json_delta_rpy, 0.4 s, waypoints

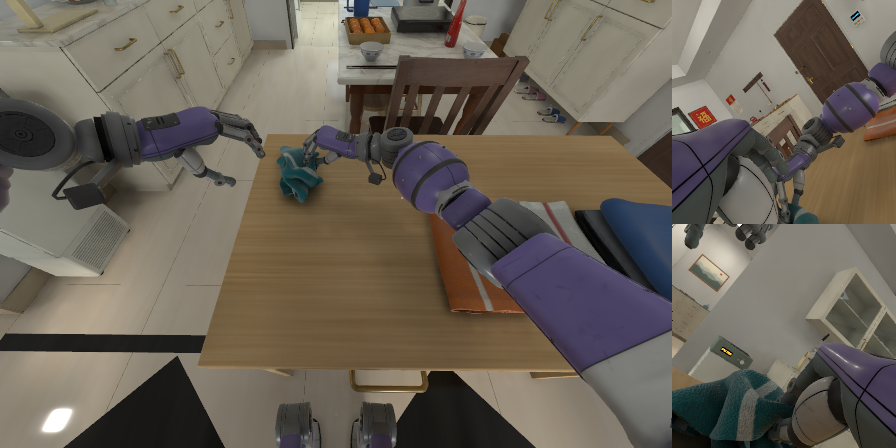R 667 68 818, 21 64 -74, 23 71 67, 0, tips 15 37 126, 22 53 126, 5 52 126, -13 47 122. L 495 160 947, 29 -41 -87, -49 71 -50, 56, tips 15 -11 124, 21 -82 125, 4 -82 125, -13 -83 122. Base. Head 0 54. Camera 182 0 1214, 58 0 -81, 0 -100 0

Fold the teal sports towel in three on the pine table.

{"right": {"position": {"x": -5.0, "y": -7.7, "z": 54.2}, "rotation": {"roll": 0.0, "pitch": 0.5, "yaw": -0.5}, "thumb": {"thumb_x": 6.9, "thumb_y": 48.3, "thumb_z": -28.6}, "index": {"index_x": -4.6, "index_y": -29.3, "index_z": -15.4}, "middle": {"middle_x": 0.4, "middle_y": -14.2, "middle_z": -8.4}, "ring": {"ring_x": 0.0, "ring_y": 0.4, "ring_z": -0.4}}, "left": {"position": {"x": 0.4, "y": -0.6, "z": -0.1}, "grip": 0.59, "thumb": {"thumb_x": 0.2, "thumb_y": 0.0, "thumb_z": 0.0}, "index": {"index_x": 0.0, "index_y": 0.3, "index_z": 0.0}, "middle": {"middle_x": 0.0, "middle_y": 0.1, "middle_z": 0.0}, "ring": {"ring_x": 0.1, "ring_y": 1.3, "ring_z": 0.1}}, "base": {"forward": 0.3, "left": 0.7, "turn_left": 0.0}, "head": {"pan": -0.4, "tilt": 0.0}}
